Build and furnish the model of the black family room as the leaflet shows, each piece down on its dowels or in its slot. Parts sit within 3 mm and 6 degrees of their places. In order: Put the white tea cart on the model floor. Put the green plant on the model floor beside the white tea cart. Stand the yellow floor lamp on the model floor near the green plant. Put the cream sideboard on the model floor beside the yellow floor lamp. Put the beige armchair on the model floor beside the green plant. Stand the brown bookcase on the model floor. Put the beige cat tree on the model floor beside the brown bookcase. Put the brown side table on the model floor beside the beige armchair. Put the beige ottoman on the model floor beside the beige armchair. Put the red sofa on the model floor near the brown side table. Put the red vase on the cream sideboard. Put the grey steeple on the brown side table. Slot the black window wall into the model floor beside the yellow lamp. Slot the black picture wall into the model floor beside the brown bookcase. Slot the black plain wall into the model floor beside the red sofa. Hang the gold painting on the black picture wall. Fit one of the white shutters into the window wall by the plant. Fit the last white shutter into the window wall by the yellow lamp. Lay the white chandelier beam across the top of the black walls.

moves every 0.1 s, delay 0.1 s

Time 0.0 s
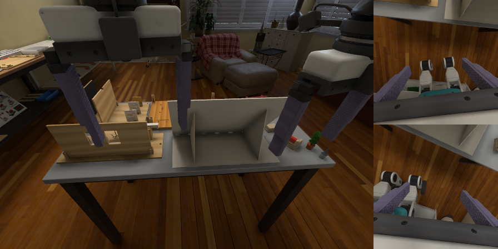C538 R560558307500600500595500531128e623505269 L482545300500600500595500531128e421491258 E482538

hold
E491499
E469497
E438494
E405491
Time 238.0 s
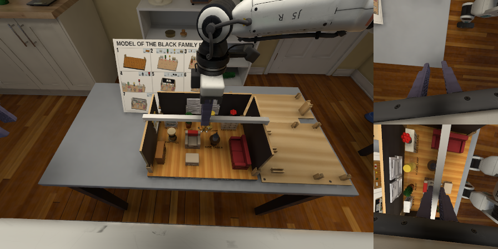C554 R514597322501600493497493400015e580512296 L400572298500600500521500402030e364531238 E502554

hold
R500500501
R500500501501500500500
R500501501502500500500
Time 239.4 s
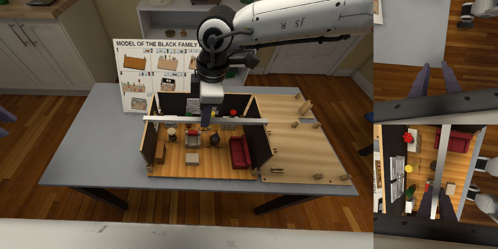C554 R514599323500600500497500400015e581512296 L400572298500600500521500402030e364531237 E502554

hold
hold
hold
R500493500
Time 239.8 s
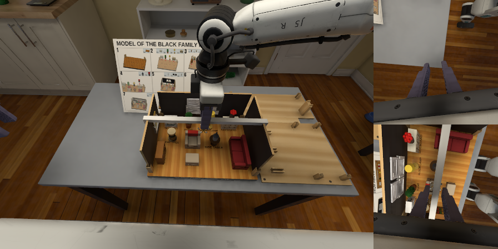C554 R514599323500600500497500400030e581512296 L400572298500600500521500402030e364531237 E502554

R500480500
R505472499e507483492
R514472496
R526478491500499500500
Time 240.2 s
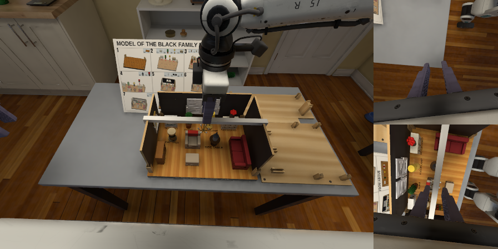C554 R517589322500600500497500400030e584506293 L400572298500600500521500402030e364531238 E502554

R538484487
R548487484500499500500
R554487482
R557487481499499499500e548500464
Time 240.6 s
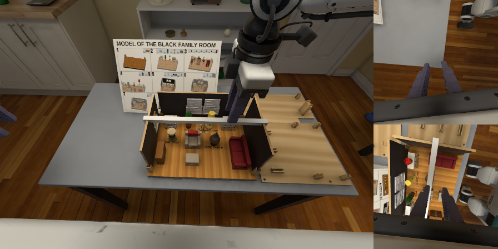C554 R537582315500600501499501400030e604504282 L400572298500600500521500402030e364531237 E502554

R558487481499498499500e546502459
R559486480
R560486480499499499500
R560486480499499499500
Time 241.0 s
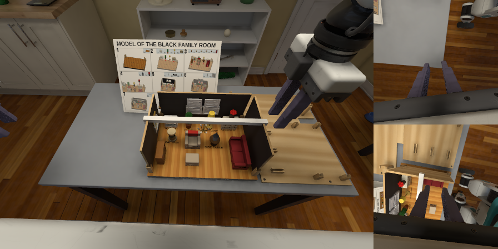C554 R559577308499600501501501400030e619506267 L400573298500600500521500402030e364531237 E502554

R559486481500499499500
R559486481500499499500
R558487481499498499500
R554489482
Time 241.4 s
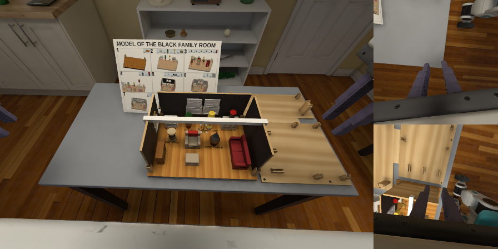C554 R585571299499600501503501400030e634517246 L400573298500600500521500402030e364531237 E502554

R548491484
R537499488
R523512493
R512515497
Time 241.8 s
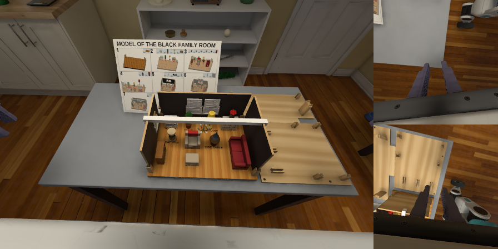C554 R603569293499600501504501400030e638527232 L400572298500600500521500402030e364531237 E502554

R504508499
hold
R500500500
hold
